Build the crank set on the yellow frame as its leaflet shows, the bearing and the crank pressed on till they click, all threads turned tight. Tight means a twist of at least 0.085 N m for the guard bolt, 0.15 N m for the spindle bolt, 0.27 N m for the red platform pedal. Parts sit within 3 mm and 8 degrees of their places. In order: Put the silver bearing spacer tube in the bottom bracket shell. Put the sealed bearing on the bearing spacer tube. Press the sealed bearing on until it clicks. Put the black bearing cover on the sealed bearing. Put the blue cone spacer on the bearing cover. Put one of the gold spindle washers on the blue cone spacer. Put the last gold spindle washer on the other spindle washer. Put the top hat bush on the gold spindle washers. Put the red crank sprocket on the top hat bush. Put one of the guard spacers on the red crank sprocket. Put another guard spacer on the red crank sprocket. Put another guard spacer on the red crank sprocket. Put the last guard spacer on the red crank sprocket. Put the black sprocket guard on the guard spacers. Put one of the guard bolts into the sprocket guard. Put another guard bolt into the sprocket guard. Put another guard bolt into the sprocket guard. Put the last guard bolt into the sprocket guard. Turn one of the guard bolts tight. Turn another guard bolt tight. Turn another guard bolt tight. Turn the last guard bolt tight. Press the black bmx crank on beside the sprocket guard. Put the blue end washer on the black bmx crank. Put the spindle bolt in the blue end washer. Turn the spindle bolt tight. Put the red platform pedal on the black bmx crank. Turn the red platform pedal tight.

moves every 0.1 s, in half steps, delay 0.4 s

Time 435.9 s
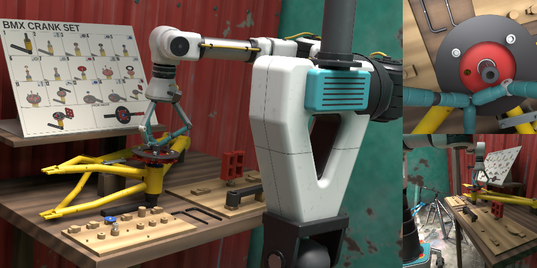C513 R480603631500600499400500500003t500493666i508505667m493504667e572530639

R500500498500548500500
R500498498500564500500t500512493i484490489m516491489
R500498498500566500500
R500498498500558500500t500513492i483489488m517491488
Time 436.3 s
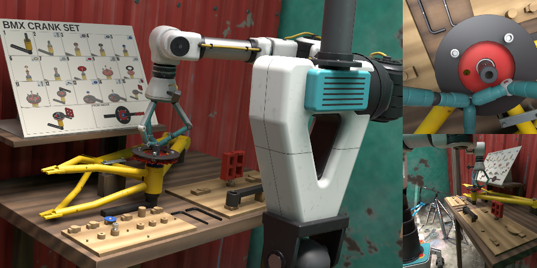C513 R481603631500600500400500507003t500493666i508505667m493504667e572530639

R498498498500548500500i482489487m518490487e500496500
R498498496500542500500t500514491i481488487m519490487
R498498496502538500500i480488486
R500498496500538500500t500515490i480488485m520489486
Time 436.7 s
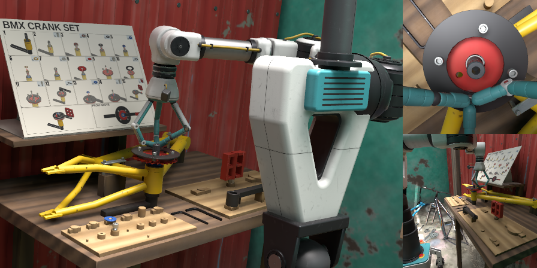C513 R481603631500600499410500544003t500493666i508505667m493504667e572531639

R500498496500538500500
R500498496500538500500
R500498498500538500500
R500498496500538500500
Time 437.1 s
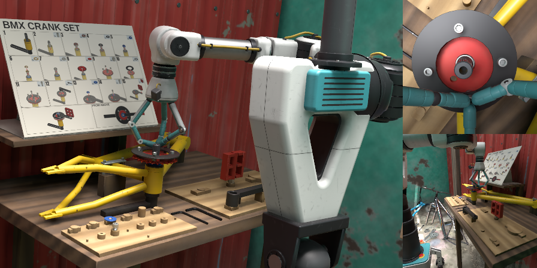C513 R480603631500600500424500565003t500493666i508505667m493504667e572530639

R500500496500538500500
R498500496500538500500e502496500
R498500496500538500500
R500498496502538498500
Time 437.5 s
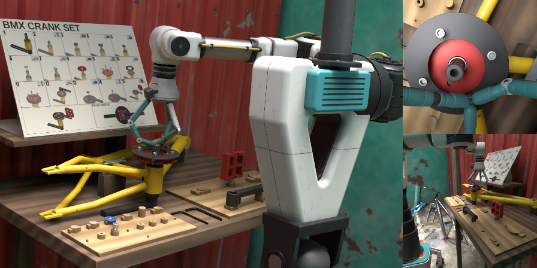C513 R481603631500600500440500580003t500493666i509504667m494504667e572530639

R500498498502538498500
R500498498500536500500i477491485m516486486
R500498498500534500500
R500498498500524500500
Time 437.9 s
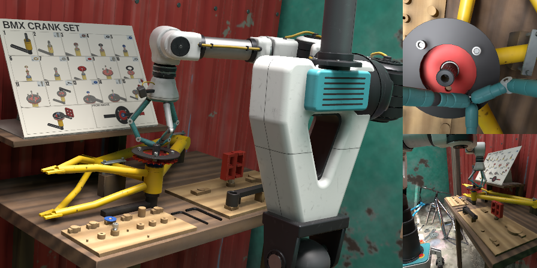C513 R480603631500600500463500593003t500494665i510502667m496506667e572529639

Ri476492484m516485486
hold
hold
R500498496500512500500
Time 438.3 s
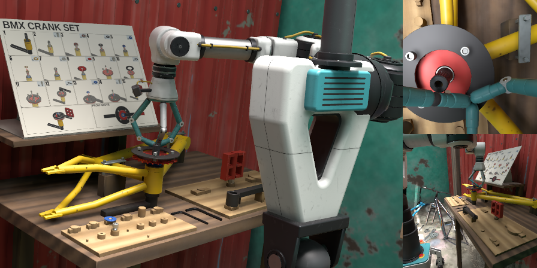C513 R481603631500600500482500598003t500494665i510502667m496506667e572529639

R500498496500524500500
R500498496500534500500t500514491i476493484m516484486
R500498496502536500500
R498498498502536500500e502494500
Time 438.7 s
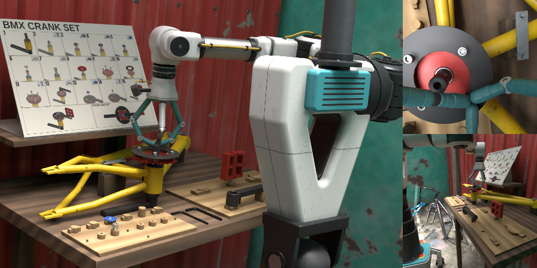C513 R480603631500600500487500599003t500494665i510502667m495506667e572529639

R498498498500534500500
R498498498500534500500i475494484m515483486
R500498498500534500500
R500498496500536500500
